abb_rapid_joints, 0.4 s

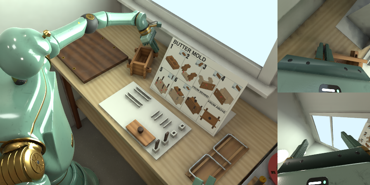R joints 26 43 2 89 -30 54 -34, 551 -365 383, 53 59 61, 56 29 -77, 110. L joints 88 52 -103 36 -66 63 -75, 626 527 90, 47 -25 -85, -47 -88 0, 7. Torso joints 348. Base. Camera 324 -616 1079, 11 64 -76, 99 -17 1
T_ROB_R: MoveAbsJ [26.2,43.4,2.3,89.1,-29.6,54.4,-33.8], vmax, fine, tool0;
T_ROB_R: g_MoveTo 110.0;
T_ROB_L: MoveAbsJ [87.9,52.1,-103.5,36.4,-65.9,62.8,-74.6], vmax, fine, tool0;
T_ROB_L: g_MoveTo 7.0;
Set_torso [348.5];
Set_base [0.0,0.0,0.0];

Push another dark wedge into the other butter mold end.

T_ROB_L: MoveAbsJ [88.1,51.9,-103.7,36.0,-66.1,63.3,-74.6], vmax, fine, tool0;
T_ROB_L: g_MoveTo 0.0;
